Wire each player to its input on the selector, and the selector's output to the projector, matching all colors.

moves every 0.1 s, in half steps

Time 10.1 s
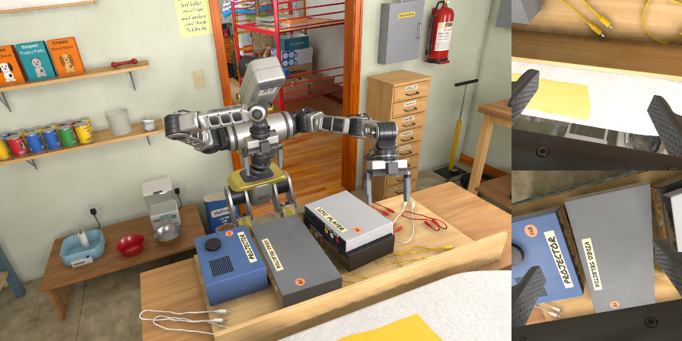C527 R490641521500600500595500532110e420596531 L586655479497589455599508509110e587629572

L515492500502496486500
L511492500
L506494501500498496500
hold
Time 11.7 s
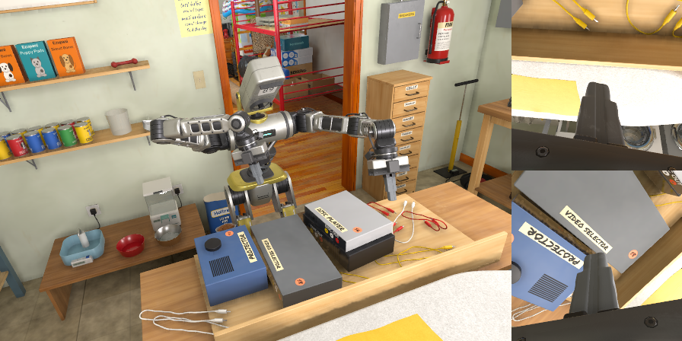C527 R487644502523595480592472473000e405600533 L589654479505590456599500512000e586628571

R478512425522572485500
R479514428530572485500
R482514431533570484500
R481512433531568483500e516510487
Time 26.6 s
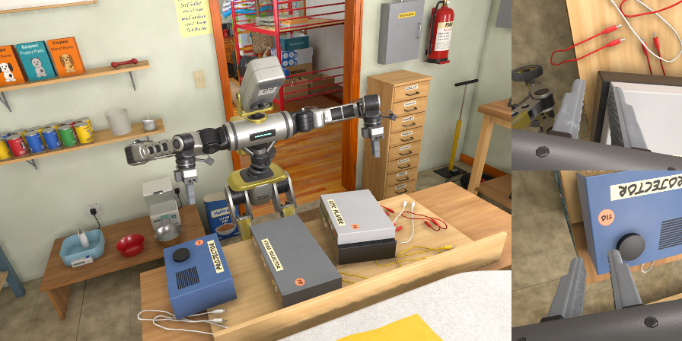C527 R423662512499597474541477412023e365633562 L604660570511599488497488401024e611634642

R449486487513446510500 L501494513500520500500
R465490491509464508500 L500498504
R483496495504482506500 L500500500500500500500
R494500498501494503500
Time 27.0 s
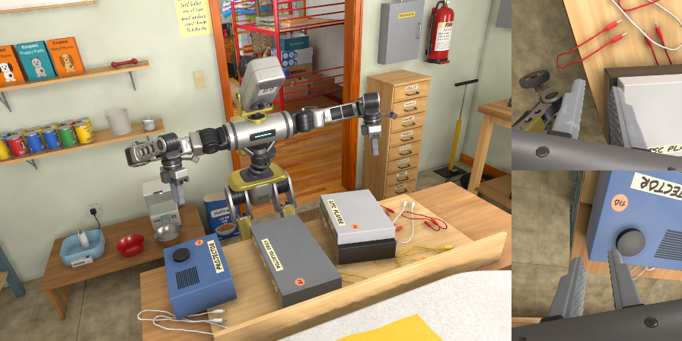C527 R413660509500599483571488430023e364634563 L603659572510599486484488402024e611634644

R500500500
hold
hold
B500500503
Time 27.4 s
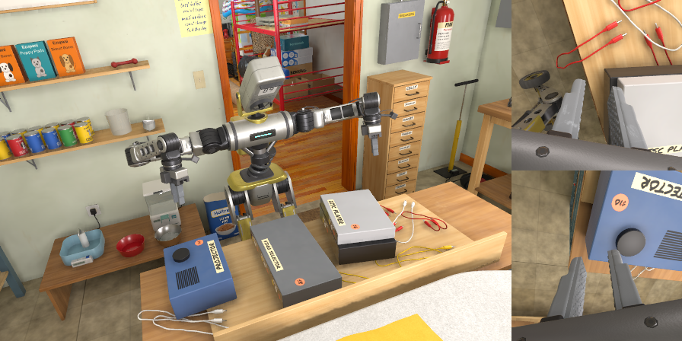C527 R413660509500599483571488430023e364634563 L604659572510599486484488402024e611634644

B500500509
B500500517
B500500524
R501500498 L502500501 B500500531
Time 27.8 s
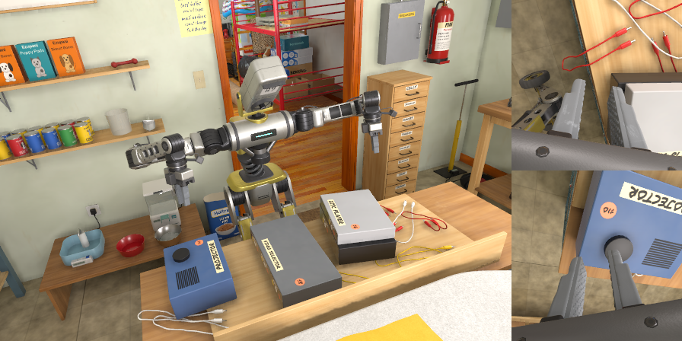C527 R418660506501599483574488434023e367634558 L606659578510599487489488401024e610634650

B500500537
B500500543
R502500501 B500500549
R502500501500498500500 L499500502 B500500555
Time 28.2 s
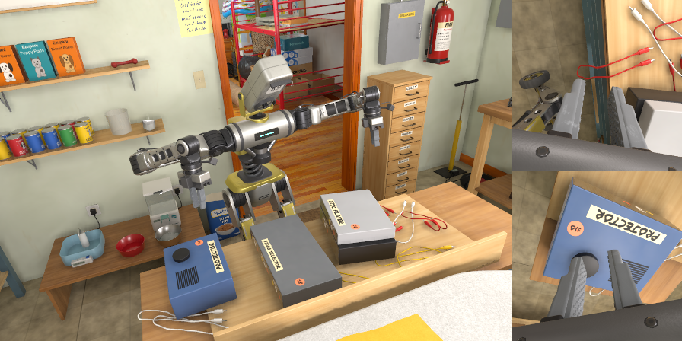C527 R436660498503599483583488445023e376634544 L611659596512599488503488401024e605634666

B500500560
B500500565
L502500501 B500500570
B500500574
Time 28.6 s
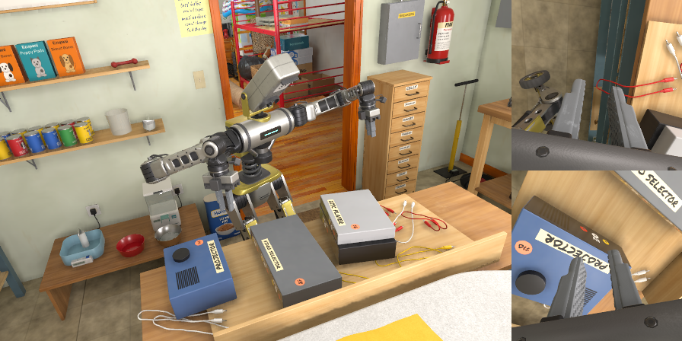C527 R458660492506599484591488461023e392634526 L613659619514599491520488403024e594634689

B500500577
R501500499 B500500579
B500500582
B500500584
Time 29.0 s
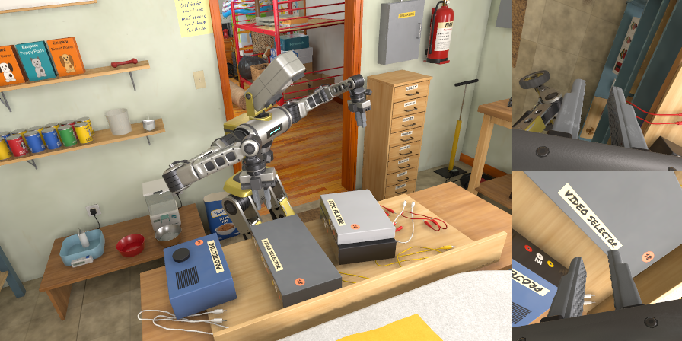C527 R493660490510599487598488486023e417634507 L609659654516599495545488411024e575634713

B500500586
B500500586
B500500586
B500500585
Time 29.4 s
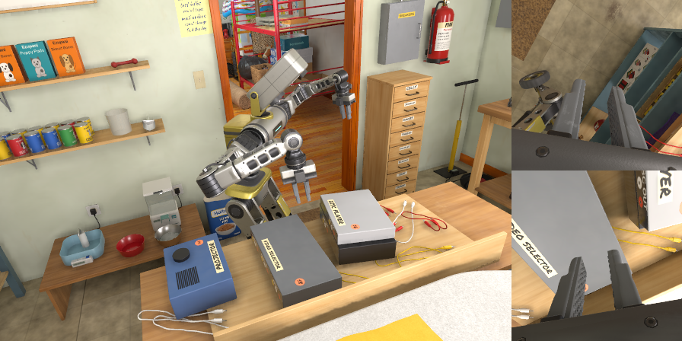C527 R526660498513599490599488512023e449634495 L597659685517599499566488426024e549634734

B500500585
B500500583
B500500581
B500500578
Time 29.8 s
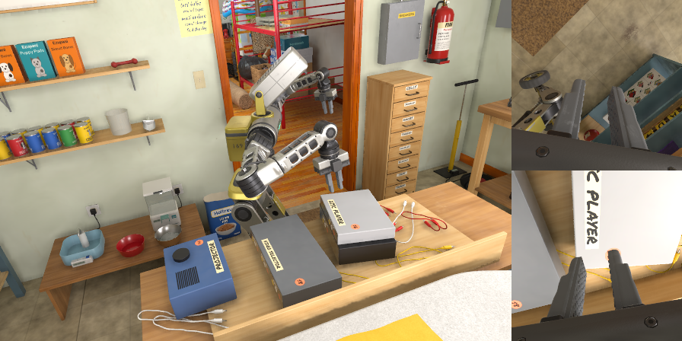C527 R555660512515599493593488535023e481634491 L578659712517599503582488444024e519634747

B500500575
B500500571
B500500566
R498500500 B500500561
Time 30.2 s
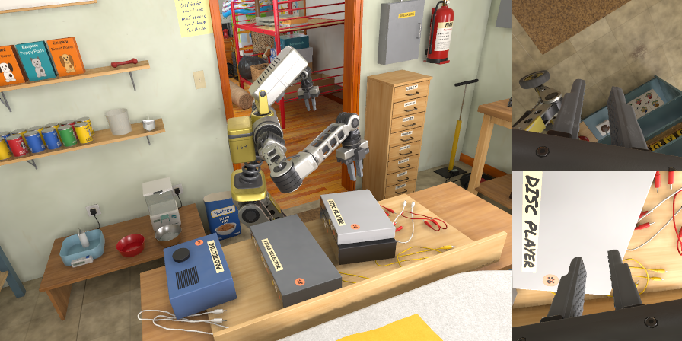C527 R576660530516599496584488554023e509634494 L558659730516599506592488462024e492634753

B500500557
B500500552
L500500498 B500500545
B500500539
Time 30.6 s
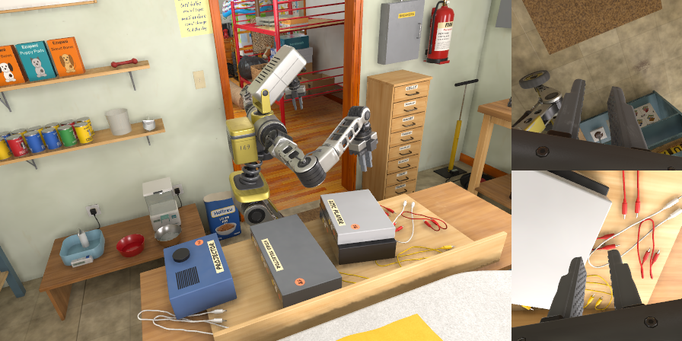C527 R588660545517599499575488565023e528634499 L541659739515599508596488476024e471634753

B500500533
B500500526
R499500497 L502500501 B500500519
B500500512
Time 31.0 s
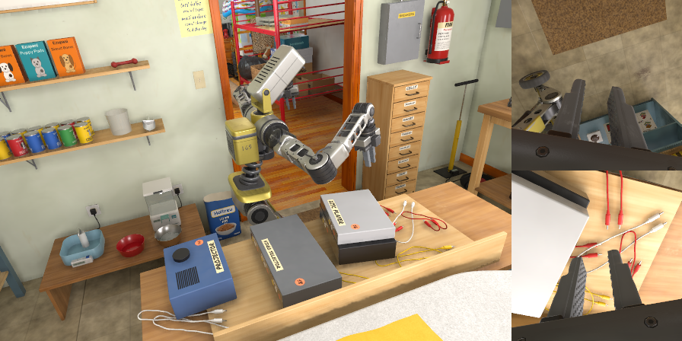C527 R593660552517599500570488571023e538634504 L532659743514599510598488483024e461634751

L503500499
B505500501
R500500500500502500500 B516500500
B529500500
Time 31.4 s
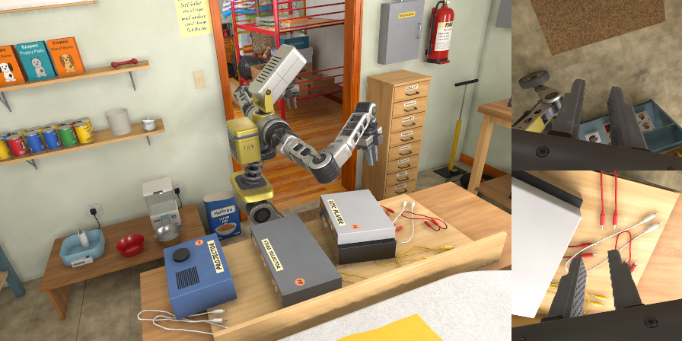C527 R597659554517598500570488570023e541634505 L536659745514599510598488484024e462634752

B540500500
B550500500
B557500500
B562500500
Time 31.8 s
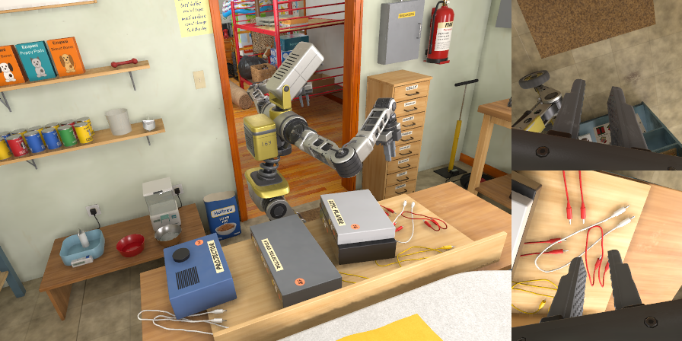C527 R618660561517599500570488570023e560634511 L557659752514599510598488484024e481634758

B565500500
B566500500
B564500500
B559500500
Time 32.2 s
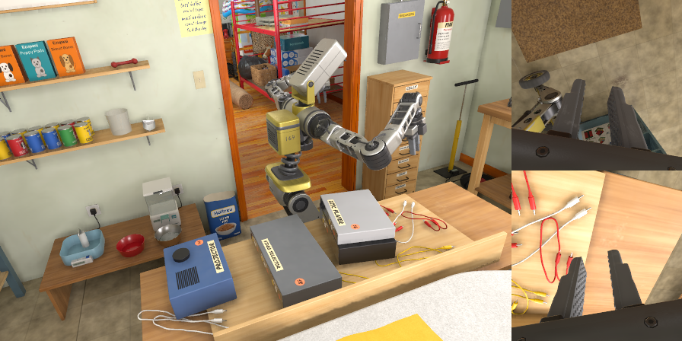C527 R645660570517599500570488570023e587634520 L583659760514599510598488484024e508634767

B552500500
B543500500
B533500500
B522500500
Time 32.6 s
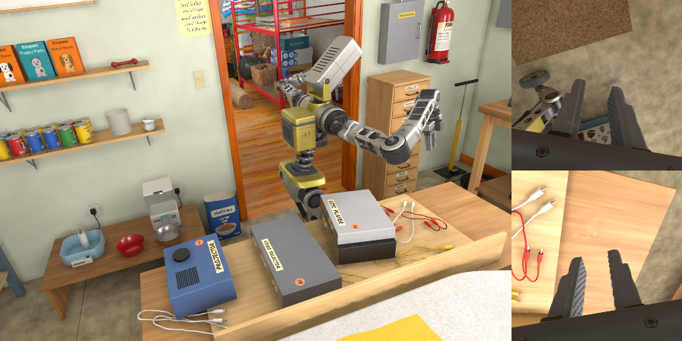C527 R660660575517599500570488570023e605634526 L599660766513599510598488484024e526634773

hold
B501500496
R496498498 B499500489
B500500480
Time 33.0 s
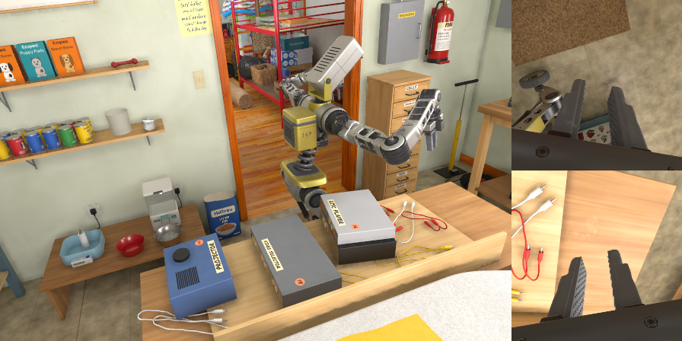C527 R660660573517599500572488569023e606634526 L603659765514599509598488482024e530634774

B500500472
R499500497 B500500464
B501500456
L503500499 B501500449
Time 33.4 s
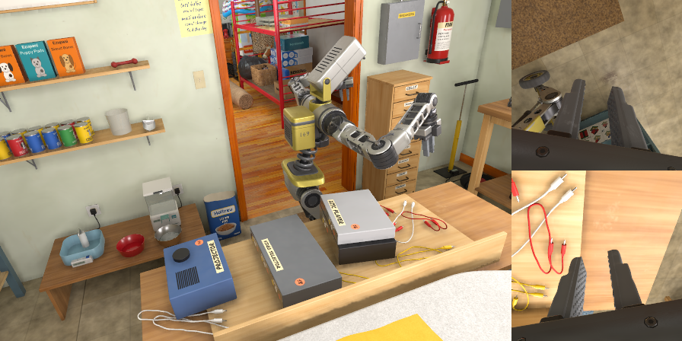C527 R651660560517599498579488560023e593634521 L617659758515599508595488471024e544634775

B500500442
B500500436
B500500430
R500500500 B500500426
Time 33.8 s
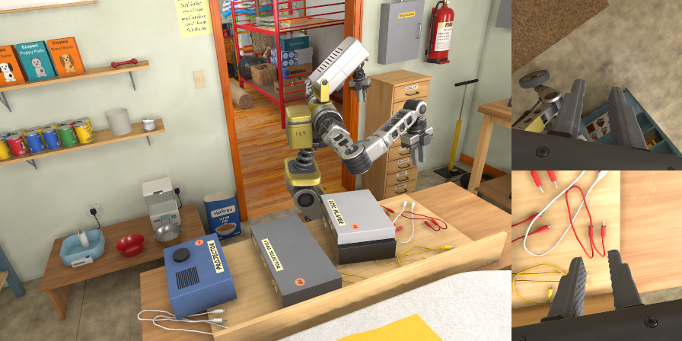C527 R633660542516599495589488544023e569634515 L638659743516599505587488453024e568634774

B500500422
B500500420
B500500417
B500500416
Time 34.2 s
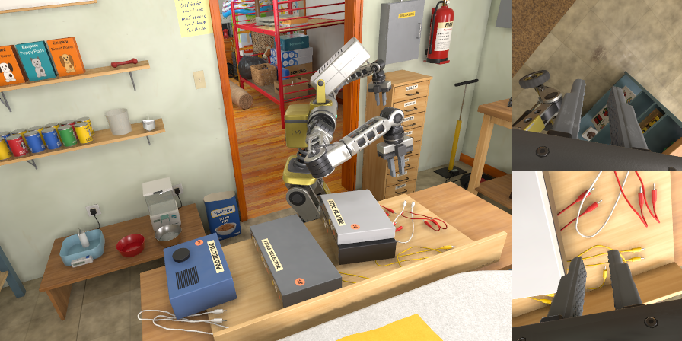C527 R610660527515599491596488524023e538634514 L656659722517599501575488436024e599634766

R498500498 L500500498 B500500416
B500500417
R500500500 B500500418
B500500420
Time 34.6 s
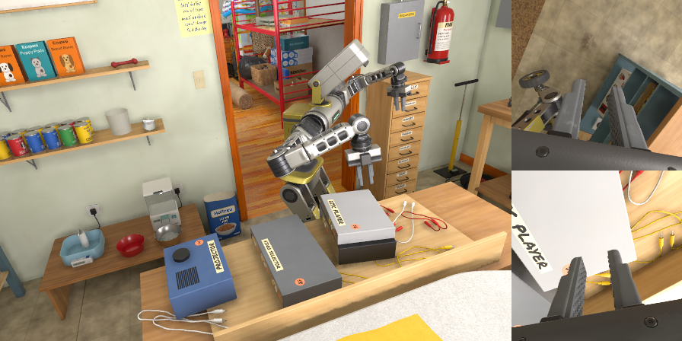C527 R575660515512599488599488497023e506635521 L674659690516599497555488417024e627634750

B500500423
B500500428
B500500433
L501500502 B500500438
